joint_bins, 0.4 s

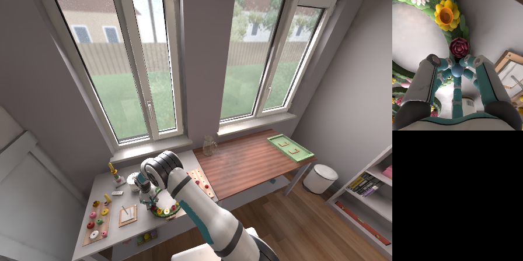R joints -35 61 83 0 36 -27, 547 344 47, 0 0 -100, 47 88 0, 25, tips 0 -22 147, 20 -8 147, 12 16 145, -11 15 145, -19 -7 146. Torso joints 702. Camera 27 166 964, 79 -22 -57, -26 -96 0

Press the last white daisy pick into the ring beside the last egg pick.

128 120 133 128 131 128 69 128 123 128 134 127 128 132 134 129 125 134 129 122 126 129 128
